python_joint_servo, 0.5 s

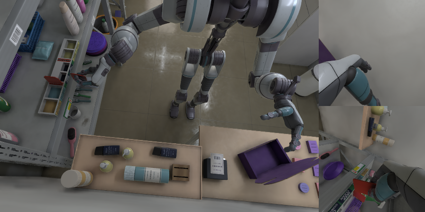R joints -25 35 47 141 2 -77 -39, 304 -720 220, -7 -96 -28, 99 -3 -16, 0, tips 21 49 153, 30 67 154, 5 67 154. L joints 14 18 -4 143 14 -51 108, 571 137 376, 61 -78 15, -79 -61 4, 119, tips 21 13 152, 30 -130 154, 6 -130 154. Torso joints 569. Base. Camera 760 -348 1045, -37 4 -93, -5 100 6
right.servo_j([-0.435, 0.613, 0.829, 2.454, 0.027, -1.342, -0.686])
right.gripper.move(0.000)
right.move_thumb(0.021, 0.049, 0.153)
right.move_index(0.030, 0.067, 0.154)
right.move_middle(0.005, 0.067, 0.154)
left.servo_j([0.244, 0.313, -0.069, 2.503, 0.236, -0.896, 1.886])
left.gripper.move(0.119)
left.move_thumb(0.021, 0.013, 0.152)
left.move_index(0.030, -0.130, 0.154)
left.move_middle(0.006, -0.130, 0.154)
torso.move(0.569)
base.move(0.000, 0.000, 0.000)

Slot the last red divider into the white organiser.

right.servo_j([-0.636, 0.542, 1.173, 2.366, 0.356, -1.139, -0.873])
right.move_thumb(0.023, 0.073, 0.143)
right.move_index(0.029, 0.051, 0.147)
right.move_middle(0.006, 0.058, 0.149)
left.servo_j([0.245, 0.311, -0.070, 2.502, 0.234, -0.897, 1.886])
